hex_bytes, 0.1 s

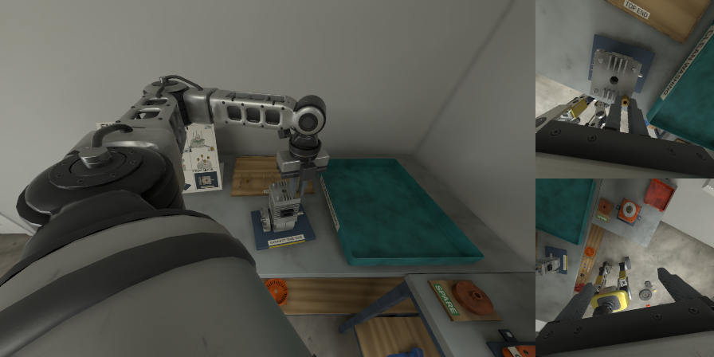R 370 13 -65, 0 100 0, 60 0 -80, 110. L 80 349 337, 0 100 0, 97 0 24, 12. Base. Head 53 42. Camera 554, 0 67 74, 100 0 0

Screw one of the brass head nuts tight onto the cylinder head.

800800800800800800000800800800804803AC9FFA800800800800800
